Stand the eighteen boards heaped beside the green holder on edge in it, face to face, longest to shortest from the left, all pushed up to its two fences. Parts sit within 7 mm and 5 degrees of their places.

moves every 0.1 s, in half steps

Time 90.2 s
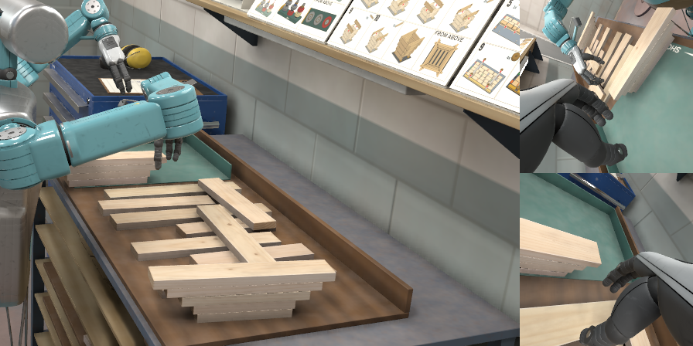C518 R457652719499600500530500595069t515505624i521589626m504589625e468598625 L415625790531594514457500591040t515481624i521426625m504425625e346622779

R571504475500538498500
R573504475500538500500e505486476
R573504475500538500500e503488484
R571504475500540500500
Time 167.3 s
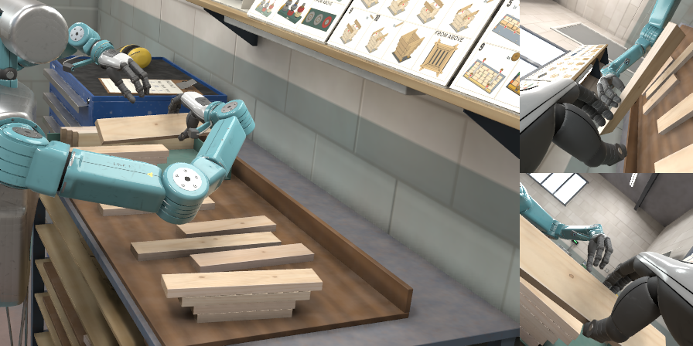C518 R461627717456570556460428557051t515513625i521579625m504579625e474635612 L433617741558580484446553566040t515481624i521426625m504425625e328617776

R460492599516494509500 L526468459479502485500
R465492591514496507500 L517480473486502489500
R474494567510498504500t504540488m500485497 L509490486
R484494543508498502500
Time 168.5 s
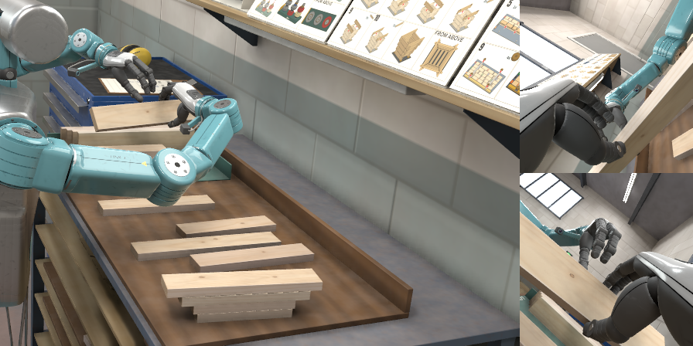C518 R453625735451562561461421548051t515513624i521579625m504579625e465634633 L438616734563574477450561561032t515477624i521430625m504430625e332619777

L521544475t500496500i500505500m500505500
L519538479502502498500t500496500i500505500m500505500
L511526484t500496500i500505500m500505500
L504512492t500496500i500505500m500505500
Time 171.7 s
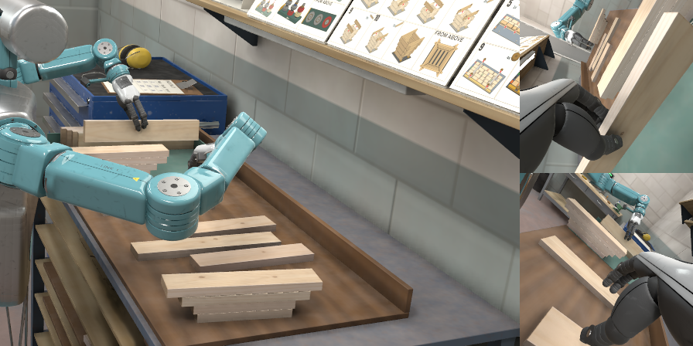C518 R482650662489598518456479587066t515506624i521588625m504588626e474627573 L428649783537593506455512589012t515468624i521442625m503441625e338623778

R529544407475506485500 L481546575521508515500
R529544411475508485500 L488546554516504511500
R525536425478506487500 L495534530510502506500
R516524447484504491500 L498516512
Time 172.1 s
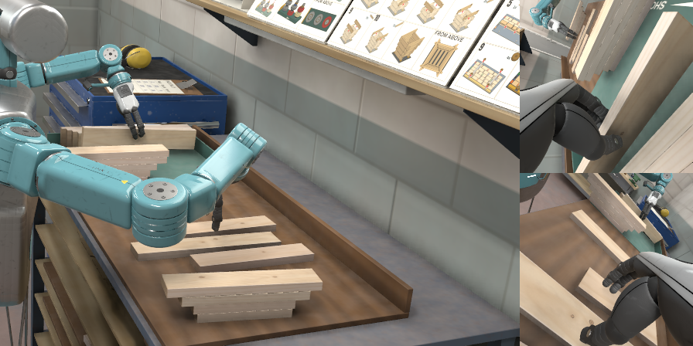C518 R487659644499600502459498591066t515506624i521588625m504588626e469626562 L426658793531594514458501591012t515468624i521442625m503441625e342625779

R509514470492502496500
hold
hold
R500500500
hold
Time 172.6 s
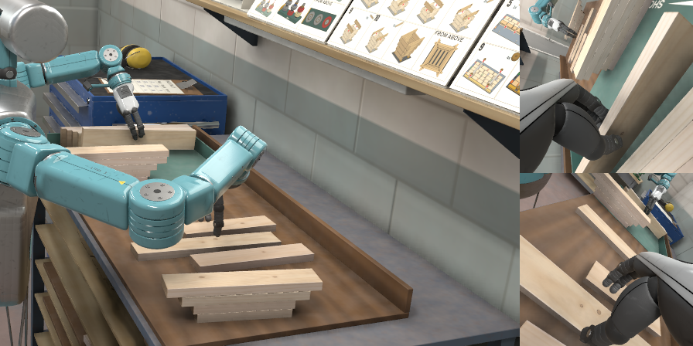C518 R488660642500600500459500591066t515506624i521588625m504588626e468626560 L426658793531594514458500591012t515468624i521442625m503441625e343625779

hold
hold
L500498500t500484495m501506497
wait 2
L500498500
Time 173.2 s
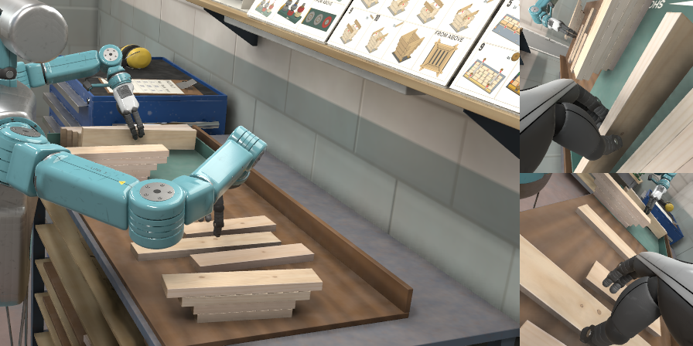C518 R488660642500600500459500591066t515506624i521588625m504588626e468626560 L426658793531594514458500591012t515468624i521442625m504441625e343625779

hold
hold
R510508504t500499500i500501500m501501499 L502506502502500498500
R520520511 L502512504502500496500
R531540515m500501500 L502520506500502494500
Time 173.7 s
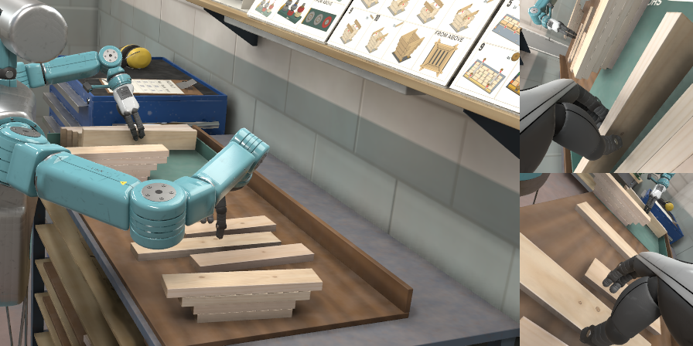C518 R490662643500600500459500591067t515506624i521588625m504588625e469627562 L426659793532594515458500591012t515468624i521442625m504441625e342625779

R533550515e509514522 L504524508500502492500
R524542511 L508518508500500494500
R512526506 L510510506
R504512500 L510504504
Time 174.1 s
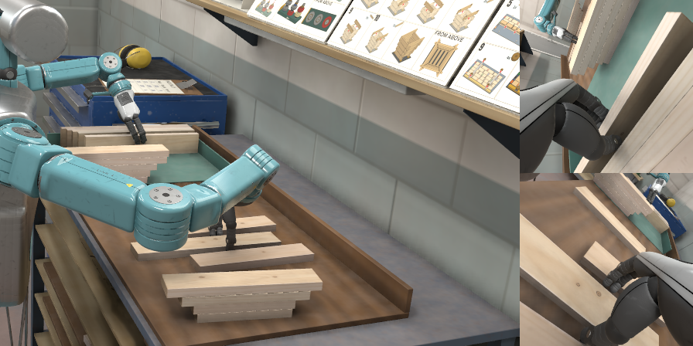C518 R495670645500600500459500591068t515505624i521588625m504589625e471629565 L428663795536592515458502591012t515468624i521442625m504441625e342627779

L508502502
hold
hold
R500502500t500504500i500497500m500497500 L504498504t501488497i500508498m500505498
Rt500506500i500495500m500495500 L504494504502500500500t500496499i500503499m500502499
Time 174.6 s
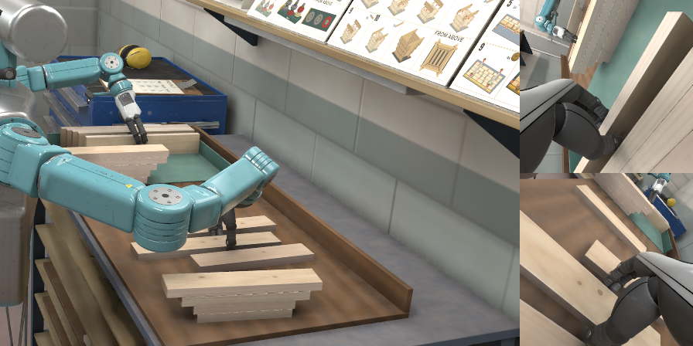C518 R495671645500600500459500591067t515506624i521588625m504588625e470630565 L428663795535592514458502591012t515468624i521442625m504441625e344627779

L504492500510496502500t500501500i500499500m500499500
Rt500505500i500495500m500495500 L504494496520490509500t499501500
Rt500504500i500495500m500495500 L504494494528486513500t499501500i500498500m500498500
R500500500t500504500i500495500m500495500 L504492492529486515500t499502500i500498500m500497500
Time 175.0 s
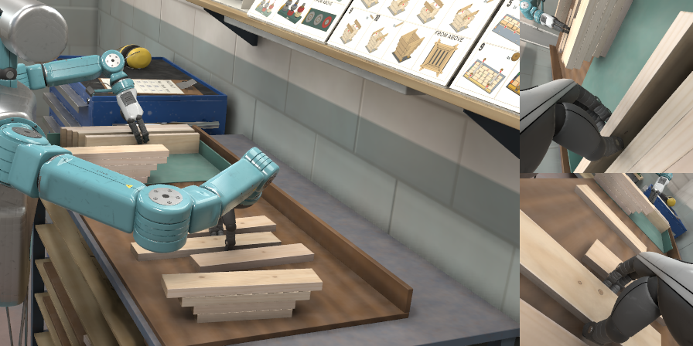C518 R495671645500600500459500591056t515512624i521582625m504582626e470630565 L429662795529592528453488588016t516471625i521440626m504440625e343626779

Rt500507500m500498500 L504492490531486517500t500505500i500493500m500493500
Rt501523497i500487499m500494499 L504494488531486517500t500511500i500488500m500488500
Rt503537491i500479496m501489497 L504494488531486517500t500515500i500484500m500484500
Rt503539489i500476495m501487497 L502494490533486517500t500517500i500482500m500483500
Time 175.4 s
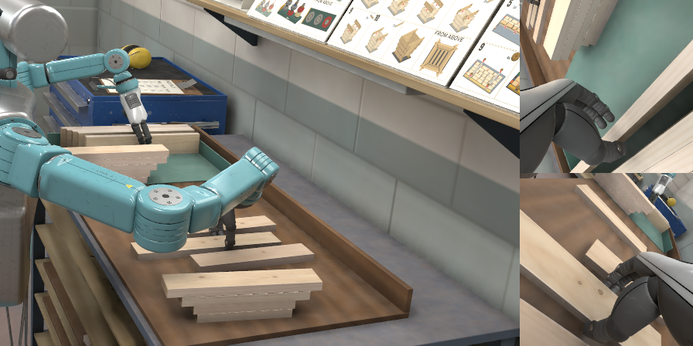C518 R495671645500600500459500591052t515514624i521581626m504581626e470630565 L429660794514585551448463577038t515481625i521428626m504428625e345625779

Rt503540488i499473494m501485496 L502496492533486517500t500511500i500487500m500487500
L502500494531486517500
R500498502 L502508498531486517500
R500490504 L500514502531486517500i500499500
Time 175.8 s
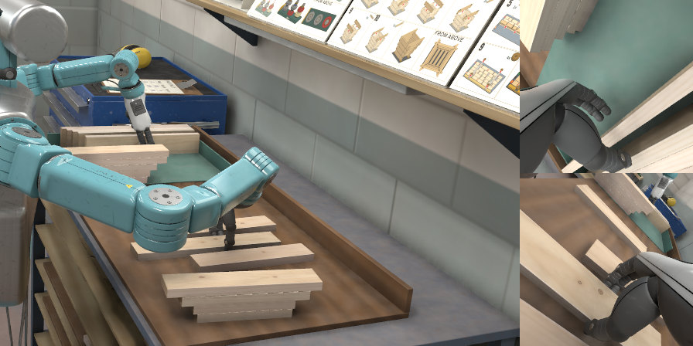C518 R495671645500600500459500591051t515514624i521581625m504581625e470630565 L429660794498571571447439559061t515491625i521416626m504415625e352626779

R496462512504500502500 L498514502524488513500
R487436528508498504500 L496510502516492509500
R474432551514496509500 L494508506508496506500
R465440575520494513500 L494506512
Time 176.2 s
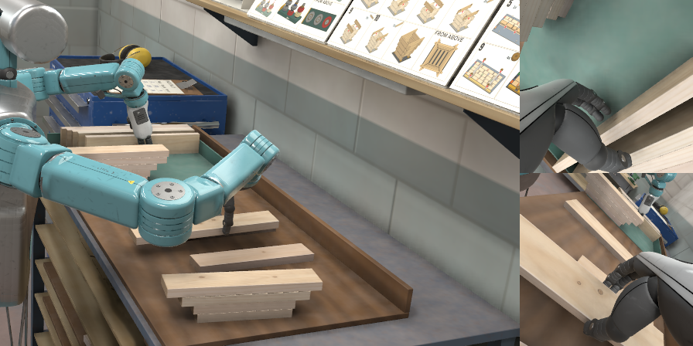C518 R493660651497600506458494591051t515514625i521581625m504581625e472627569 L428661795488560579448428547062t515492625i521415626m504415625e356627779

R461450587523492515500e514500547 L493504518500500502500e492492502
R459456591525492515500e514502551 L493502526
R457460590525492515500e512508552 L495500528
R459462589523492515500e510514556 L495502526
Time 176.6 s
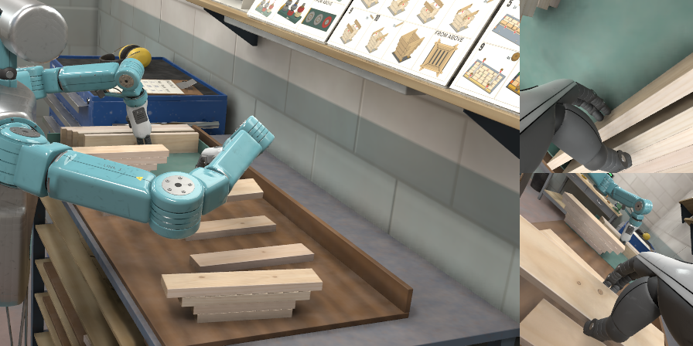C518 R483651671486596522455473585051t515514625i521581625m504581625e475628579 L427662800487560579449428547062t515492625i521415626m504415625e354626779

R467468573520494513500e506512548 L495502522
R474478553516496511500e503508534 L497500518
R485488527e501506518 L498500510
L500500504
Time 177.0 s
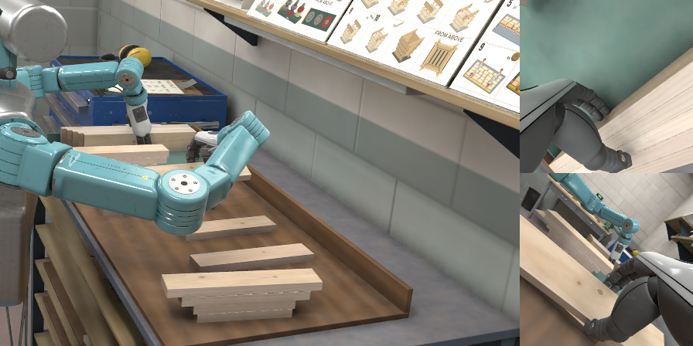C518 R478645683478592532454461580051t515514625i521581625m504581625e476630587 L426662803487561579449428547062t515492625i521415626m504414625e353626779

hold
hold
Lm500501500
R498498506502500500500 L498490492498500498500t500495500i500499500m500501500
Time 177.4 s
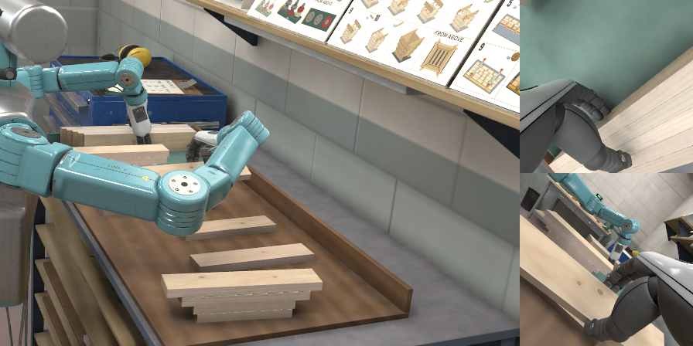C518 R478645683478592532454461580051t515514625i521581625m504581625e476630587 L426662803487561578449428547063t515492625i521414626m504414625e353626779

R493492516504498502500 L497474472494500496500t500489500
R485484533508496506500 L494462456488502492500t500498500i500502500m500501500
R476476553514496511500 L488462452481502485500t500494499i500507499m500504499
R467472569520496513500 L482466453473502481500t500498500i500504500m500505500
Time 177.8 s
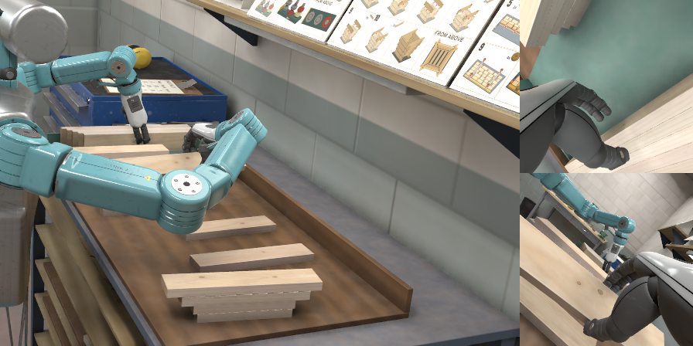C518 R474642692472588539455452575051t515514625i521581625m504581625e476632593 L424655794494569572444438555052t515484624i521418625m504417625e350624779

R463468579522494513500e496510560 L476468453469502479500t500497500i500505500m500510500
R463466581522494513500 L474468451469502477500t500497500i500505500m500505500
R463464581522494513500 L474468451469502477500m500505500
R461466581522494513500 L476470449467502477500t500501500i500501500m499500500
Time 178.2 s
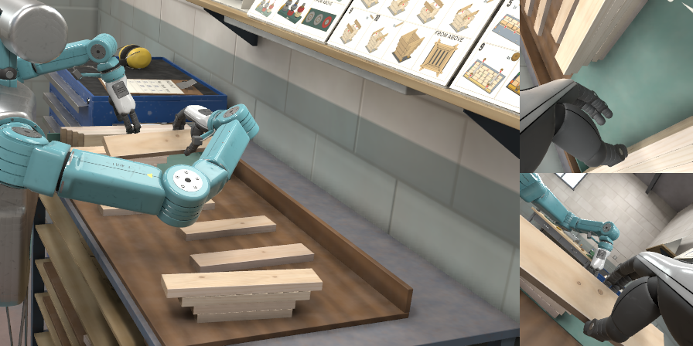C518 R465634710462578550456437564051t515514625i521580625m504581625e475634607 L419649783508584554437462567043t515481624i521423625m504424625e338620778

R463466583522492513500 L480470449467504477500t500495499i500503500m500503500
R463468581522494513500t505540488m500485497e477506577 L486466447467504477500t500499500i500502500m500502500
R465470577522494513500e473502571 L492464448469502477500t500496500i500503500
R472474561518496511500 L502462444469502479500t500501500i500501500
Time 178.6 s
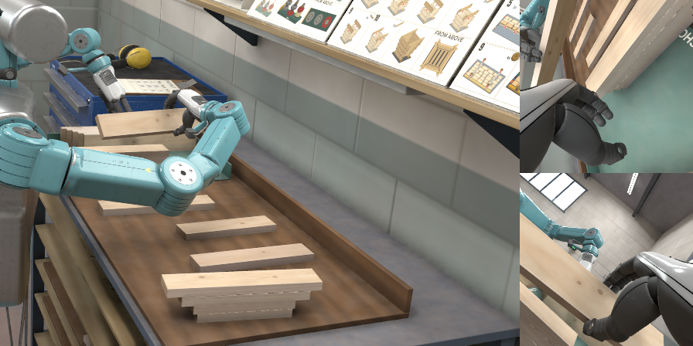C518 R457627727452565559460424552051t516514625i521581625m504581625e470635623 L417642771523591534434489574038t515479624i521426625m504426625e326616776

R480482541512498506500 L510458442467504477500
R489492524506498504500 L520456441467504477500
R496496510 L528454441469502477500
L534452439469502477500
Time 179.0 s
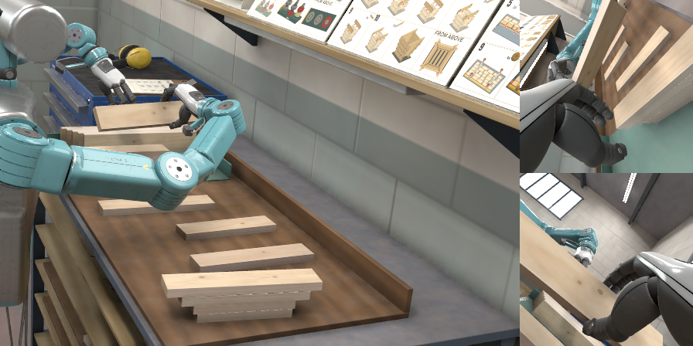C518 R455625732450562561461421548051t516514625i520581625m504581625e467635630 L423632757539591512436517575039t515480624i521426625m504426625e324615775

R502498498500502500500 L538450437469504477500
L542450436469504477500
L544450436469504477500
L542450438469502477500
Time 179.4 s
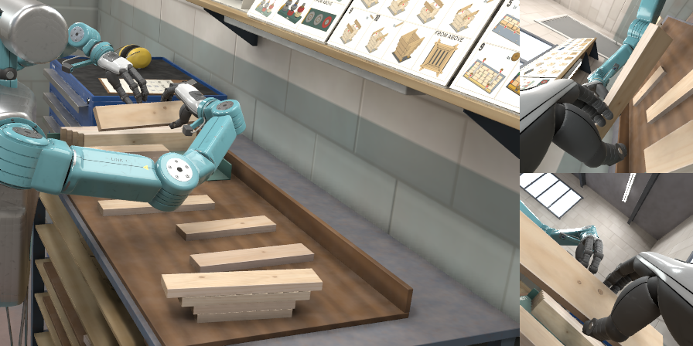C518 R455625732451562561461421548051t516514625i520581625m504581625e467635630 L432621743553584491443544569039t515480624i521426625m504426625e329617776

Rt502540488 L538454439471502479500
R498500500 L530462447477502481500
L521474463482502487500
R500500500 L511486480490502492500
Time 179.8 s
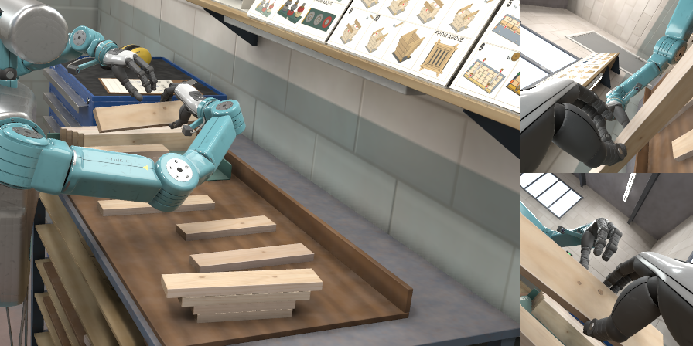C518 R455625732451562561461421548051t515514625i520580625m504581625e467636630 L438613733562575478449560562039t515480624i521426625m504426625e334619778

L504494492
hold
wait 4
L500502500
hold
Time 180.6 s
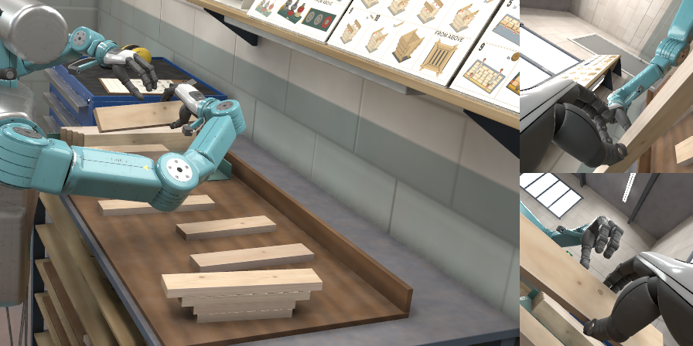C518 R455625732451562561461421548051t515514625i520580625m504581625e467635630 L439613732563574477450561562039t515480624i521426625m504426625e335619778

hold
hold
L504508496t500496500i500505500m500505500
L508520490500502500500
L515534481m500505500e510502502
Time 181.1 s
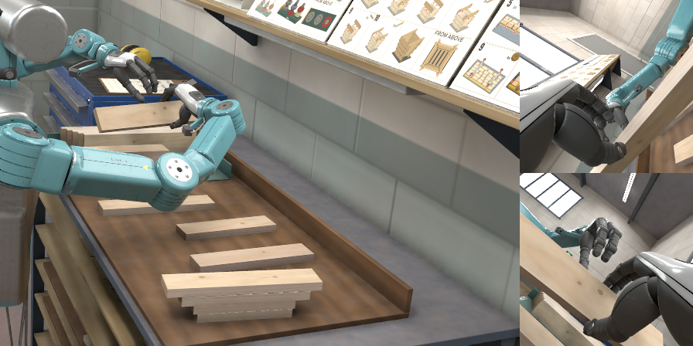C518 R455625732451562561461421548051t515514625i520580625m504581625e467635630 L439615731563574477451561562033t515478624i521429625m504430625e335620778

L519542477502504498500t500497500i500504500m500505500
L517536479t500497500i500504500m500505500
L513526484t500497500i500504500m500505500
L504512492t500497500i500505500m500505500
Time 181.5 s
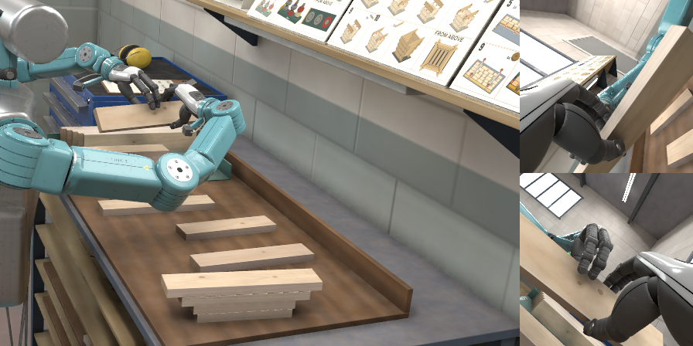C518 R455625732451562561461421548051t515514625i520580625m504581625e467636630 L443622727563574476452561563025t516475624i521434625m504435625e338621779

Lt500497500i500504500m500505500
Lt500497500i500505500m500505500
Lt500496500i500505500m500505500
Lt499496500i500505500m500505500
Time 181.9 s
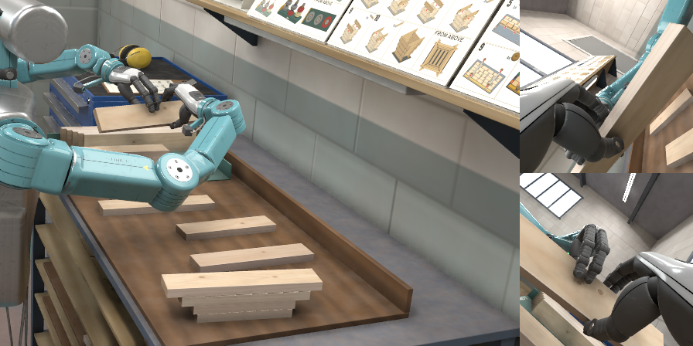C518 R455625732451562561461421548051t515514625i520580625m504581625e467636630 L443623727563574476452561563016t516471624i521440625m504441626e338621779

Lt499501500i500505500m500500499
Li500505500m500500499
Lt500495499i500502499m500503499
Lt501486497i499505498m500505499
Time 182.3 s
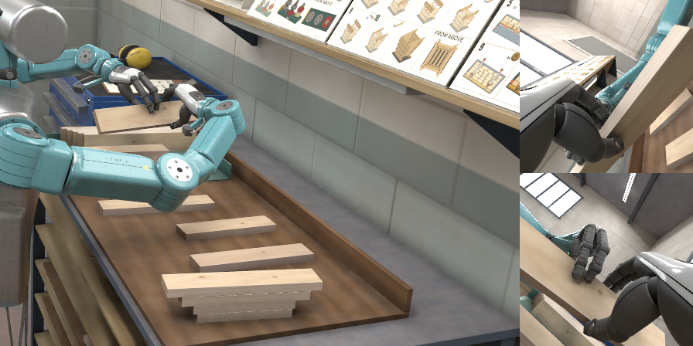C518 R455625732451562561461421548051t515514625i520580625m504581625e467636630 L443623727563574476452561563015t515472624i521443626m504442625e338621779

Rt502521496i500486498m500493499 Lt502481495i499508496m500507498
Rt501500500i500499500m500499500 Lt502482495i499510496
R500498498t500499500i500501500m500501500 Li499511496m501508497
R502498498t500499500i500502500m500502500
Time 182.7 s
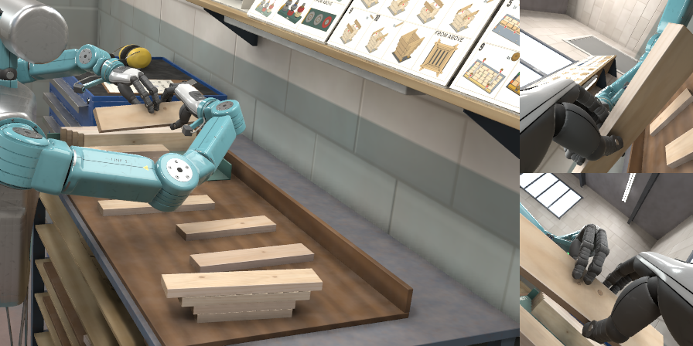C518 R455625732451562561462421548055t515511625i521581626m504581626e467636630 L443623727563574476452561563012t515470624i521443625m504442626e338621779

R508492492t499500500i500502500m500503500
R517480483t500499500i500503500m500503500 Lt501482494i500510496
R525474475t500491499i500508500m500508500 L500498502
R527472475t500492500 L500492504502502500500
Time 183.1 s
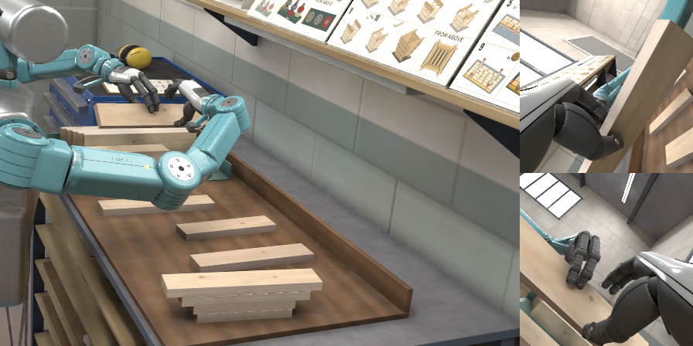C518 R458621728451562561462421548062t515509624i521586626m504586626e468634628 L443623727563574476452561563012t516470624i521443625m505443626e338621779

R517480481498500498500t500495500i500503500m500503500 L497496520506502504500
R496494494494502496500t500500501 L490506544512504508500
R474510503486504491500t500502500m500498500 L485522570518506511500
R456520508479506485500 L481538585522508513500
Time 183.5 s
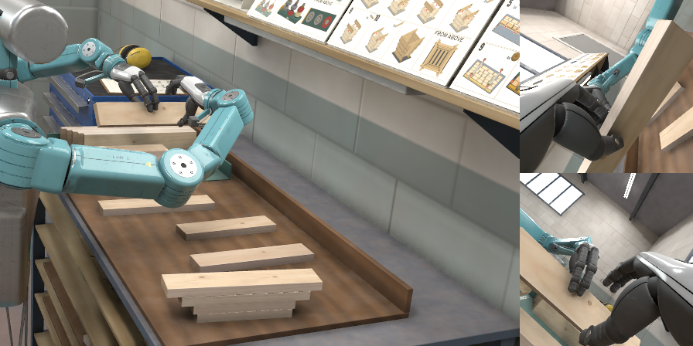C518 R458620726454566559460425553070t515504625i521589626m504589626e470631625 L441625736558579480451553569012t516470624i521443625m505443626e337621778

R444526512473508483500e510464488 L481548593523510515500
R437528514469508481500 L478552595525510517500
R435530514469508479500 L478554595525508517500
R433530514469510479500 L480554595525508517500
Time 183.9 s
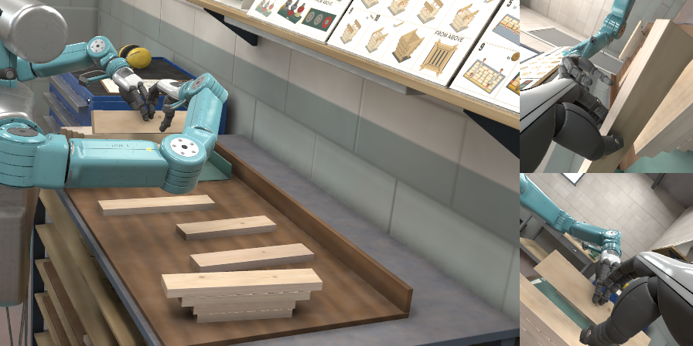C518 R446627729467583545454445570068t515505624i521589626m504588626e471622625 L436636756548587491452535580012t516470624i521443625m505443626e336621778

R435530514469510481500 L480554595525508517500
R435530514469510481500 L480552595527508517500
R435532514467508481500e473430537 L480552595527508517500
R435532514467508479500 L481552591525508517500
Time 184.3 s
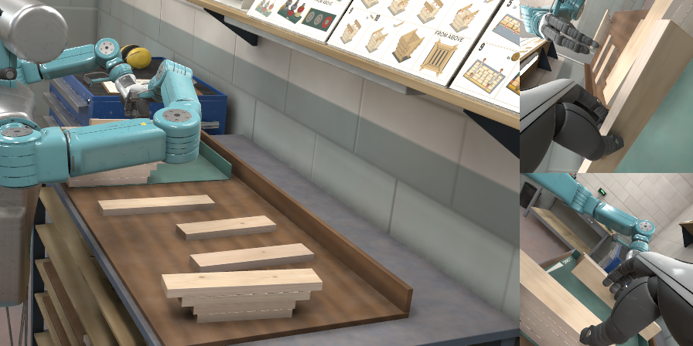C518 R433634731483595525453470583068t515505624i521589626m504588626e467609631 L432647777538593505455514588012t516469624i521443625m505443626e340623779

R437530514469510479500 L485550576522506513500
R439530514471510481500 L490548554516504509500e510502500
R450526510477508483500 L493536530510502506500t499483495m500508496
R464518507482506489500 L498516512
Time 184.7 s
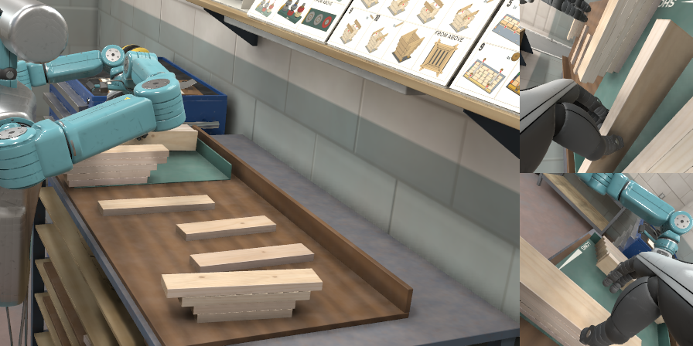C518 R421641733497600504457495590068t515505624i521589626m504588626e457598642 L429657789531594514457501590012t516470624i521443625m505443626e343624779

R480510503490502494500
L500500500502500500500
L500498500
hold
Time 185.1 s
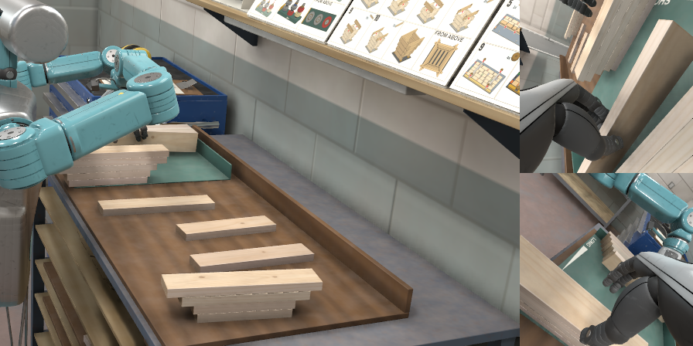C518 R419642733500600500457500590068t515505624i521589626m504588626e454597645 L429658790531594515458500591012t516470624i521443625m504443626e343624779

hold
R518522509 L502510502502502496500
R533546517 L502522504506504494500
R533554515 L506526506506504494500
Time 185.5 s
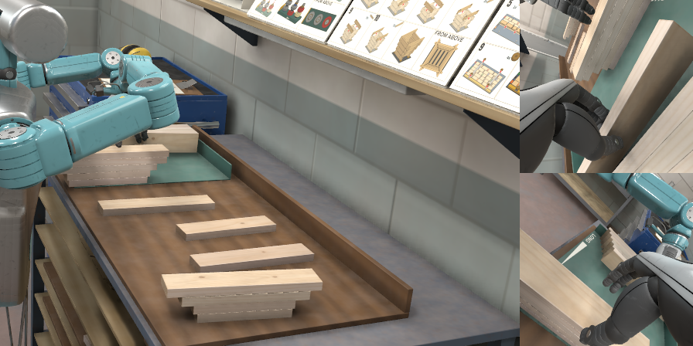C518 R422646735500600500457500590068t515505624i521589626m504588626e455600645 L429660790533593516459499591012t516470624i521443625m504443626e343625779

R522546509 L510520506504504494500
R510526504 L512512506
L510506504
L506502502
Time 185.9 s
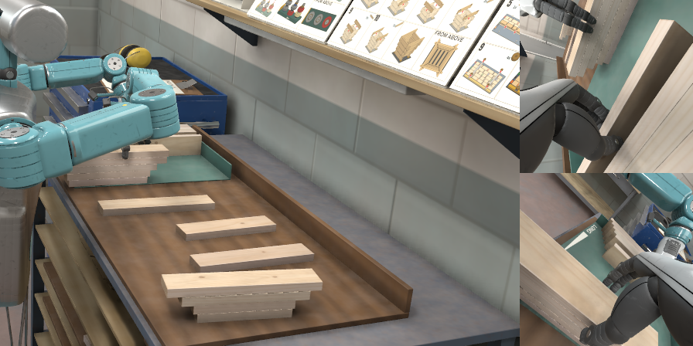C518 R425653736500600500457500590068t515505624i521589626m504588626e456605646 L431663792536592517461498592012t516470624i521443625m504443625e344626779

hold
hold
R500502500t500502500i500498500m500497500 L502500504t499487496i500507498m500506497
Rt500505500i500496500m500495500 L500498506502500500500t500496499i500502499m500502499
Rm500495500 L502496504510496502500t500501500i500499500m500499500
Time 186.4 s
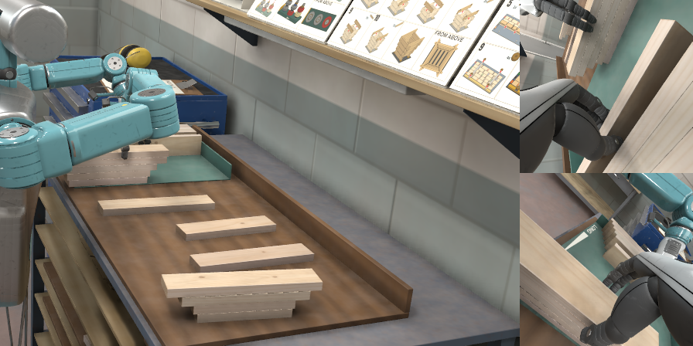C518 R425653736500600500457500590064t515507624i521587626m504586626e456605646 L431663792536592518461498592012t516470624i522443625m504443626e344626779

Rt500504500i501496500m500495500 L504494500520490507500t500501500m500499500
Rt500504500i501496500m500495500 L504492494528486513500t499502500i500498500m500498500
Rt500504500i500496500m500495500 L504492490529484515500t499502500i500498500m500498500
Rt500499500i500495500m500500499 L504494490529484515500t499505500i500493500m500493500
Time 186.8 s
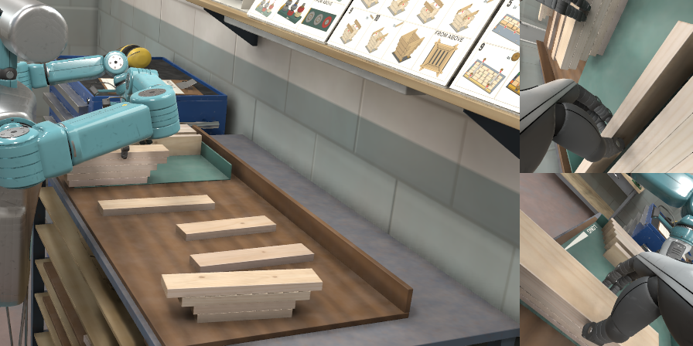C518 R425653736500600500457500590056t515511624i521582626m504581626e456605646 L432662792526589537454478586018t516473625i521440625m504440626e344624779

Rt500499500i500495500 L504494490531484515500t499510500i500488500m500487500
Rt500506500i500497500m500497499 L504492490531484515500t500513500i500484500m500484500
Rt501523497i499488498m500491499 L504492490531484517500t500516500i500482500m500483500
Rt503537492i499479496m501487498 L504496494529484517500i500485500m500486500
